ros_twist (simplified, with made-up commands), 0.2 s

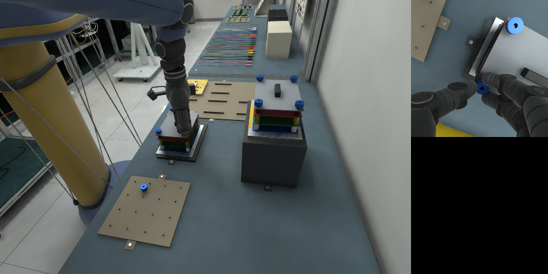R 529 -440 108, 1 0 -100, -8 100 0, 6, tips 0 -15 177, 15 13 177, -15 14 177. Base. Camera 570 -1029 538, 3 78 -62, 99 -10 -7

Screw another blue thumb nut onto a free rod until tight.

twist: {linear: {x: -0.006, y: 0.001, z: 0.000}, angular: {x: 0.00, y: 0.00, z: -1.78}}
gripper: {position: 0.000}
thumb: {thumb_x: 0.000, thumb_y: 0.000, thumb_z: 0.000}
index: {index_x: 0.000, index_y: 0.000, index_z: 0.000}
middle: {middle_x: 0.000, middle_y: 0.000, middle_z: 0.000}
cmd_vel: {linear: {x: 0.000, y: 0.000}, angular: {z: 0.00}}
